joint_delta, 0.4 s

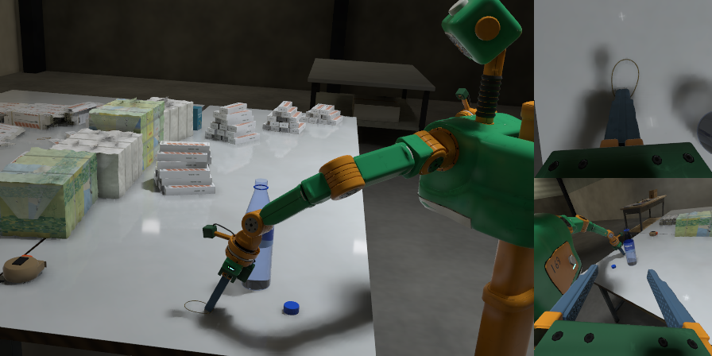R joints 10 43 28 125 -52 91 -19, 269 -109 328, 8 97 -21, 95 -14 -28, 80. L joints 26 86 -67 64 -83 28 19, 298 559 15, 31 27 -91, 64 -77 -1, 0. Torso joints 773. Camera -647 1193 681, 74 -60 -31, -62 -78 6

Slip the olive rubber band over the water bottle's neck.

R501501499500499499501500 L461571475568620546434500
